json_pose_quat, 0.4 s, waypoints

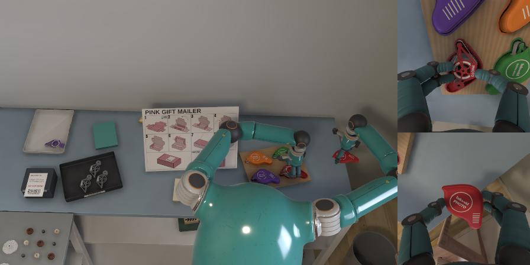R 538 -356 88, 1 -2 -100, 89 -46 2, 66, tips 0 -42 145, 12 40 147, -12 43 146. L 441 -141 33, 0 0 -100, 93 37 0, 34, tips 0 27 130, 12 -25 131, -12 -24 131. Base. Camera -694 84 1652, 61 11 -79, 22 -98 3
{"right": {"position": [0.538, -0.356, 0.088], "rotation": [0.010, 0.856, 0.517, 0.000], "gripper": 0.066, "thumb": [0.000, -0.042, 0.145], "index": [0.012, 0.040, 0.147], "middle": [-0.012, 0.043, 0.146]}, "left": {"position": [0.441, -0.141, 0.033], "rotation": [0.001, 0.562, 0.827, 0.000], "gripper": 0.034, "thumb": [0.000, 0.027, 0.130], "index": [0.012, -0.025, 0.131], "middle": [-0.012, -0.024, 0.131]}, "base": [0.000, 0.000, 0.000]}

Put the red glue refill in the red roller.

{"right": {"position": [0.538, -0.356, 0.089], "gripper": 0.051, "thumb": [0.000, -0.030, 0.144], "index": [0.012, 0.030, 0.146], "middle": [-0.012, 0.035, 0.146]}, "left": {"position": [0.441, -0.141, 0.031], "gripper": 0.020, "thumb": [0.000, 0.021, 0.127], "index": [0.012, -0.018, 0.128], "middle": [-0.012, -0.020, 0.129]}}
